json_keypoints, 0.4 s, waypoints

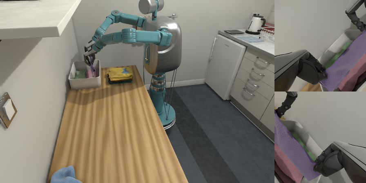R 635 -116 177, 7 1 -100, 99 14 7, 1, tips 15 33 124, 22 49 125, 3 50 127. L 631 100 189, 7 -1 -100, -99 12 -7, 1, tips 15 -33 125, 21 -50 125, 3 -50 126. Base. Camera 547 1404 772, -19 -81 -56, -97 23 0
{"right": {"points": [626.6, -117.0, 296.7, 624.1, -117.7, 176.3, 645.2, -114.7, 177.7], "thumb": [14.6, 33.0, 124.4], "index": [21.6, 48.8, 125.2], "middle": [3.3, 50.0, 126.9]}, "left": {"points": [622.9, 100.7, 308.8, 620.6, 101.2, 188.3, 641.7, 98.5, 189.8], "thumb": [15.4, -33.3, 124.8], "index": [21.3, -49.6, 125.4], "middle": [3.0, -49.6, 125.9]}, "base": [0.0, 0.0, 0.000]}

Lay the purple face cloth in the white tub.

{"right": {"points": [655.3, -116.8, 236.9, 655.2, -116.7, 116.4, 674.9, -113.9, 118.1], "thumb": [20.6, 75.0, 102.9], "index": [16.9, 21.0, 108.9], "middle": [5.8, 32.7, 116.5]}, "left": {"points": [651.2, 101.2, 251.2, 650.9, 101.2, 130.8, 670.7, 98.7, 132.4], "thumb": [20.3, -76.3, 102.7], "index": [17.3, -20.6, 108.4], "middle": [5.8, -34.8, 116.6]}, "base": [0.0, 0.2, 0.000]}
